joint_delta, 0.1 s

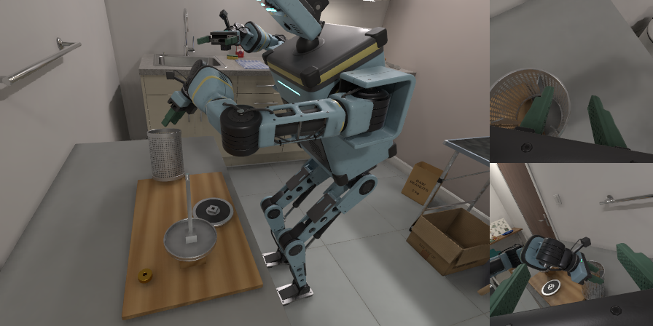R joints 105 114 -54 142 -14 22 -49, 372 -272 423, 65 76 -7, 75 -65 -9, 110. L joints 111 3 -78 93 -132 89 44, 557 -100 180, 55 -19 -81, -59 -78 -22, 45. Torso joints 363. Base. Camera 570 761 533, -28 -81 -52, -95 29 7

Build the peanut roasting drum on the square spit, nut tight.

L497502498501498498500500 B500500500
